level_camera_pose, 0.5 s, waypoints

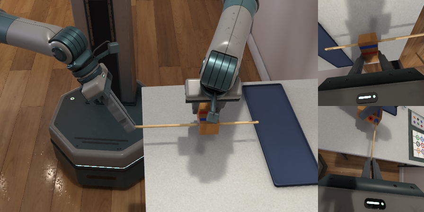R -90 751 763, 51 84 -20, 3 -25 -97, 6. L 114 752 828, -2 87 50, -100 0 -3, 50. Camera 822, -1 67 74, 100 2 0
R478688441551584480503475403006 L529688457498587550400500497050

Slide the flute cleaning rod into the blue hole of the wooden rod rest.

R489687441551584480504474404000 L529688457498587550400500497040
